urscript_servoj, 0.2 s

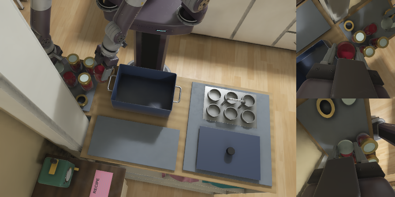R joints 29 24 30 97 -1 29 75, 388 -373 121, -1 -1 -100, -98 22 1, 50. L joints -45 18 32 92 0 12 0, 408 -155 188, 31 -31 -90, -71 -71 0, 57. Torso joints 833. Base. Camera 869 96 1080, -39 -3 -92, -18 98 4
servoj([0.5031, 0.4176, 0.5261, 1.6947, -0.0188, 0.5050, 1.3032]) # right
rq_move(120) # right
servoj([-0.7781, 0.3201, 0.5568, 1.6021, 0.0029, 0.2043, -0.0077]) # left
rq_move(101) # left
set_torso([0.833])
set_base([0.000, 0.000, 0.0000])

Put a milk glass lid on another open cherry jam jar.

servoj([0.4282, 0.4081, 0.5344, 1.7091, -0.0121, 0.4924, 1.3712]) # right
rq_move(133) # right
servoj([-0.7781, 0.3173, 0.5569, 1.6043, 0.0039, 0.2035, -0.0086]) # left
rq_move(125) # left
set_base([0.000, 0.000, -0.0004])
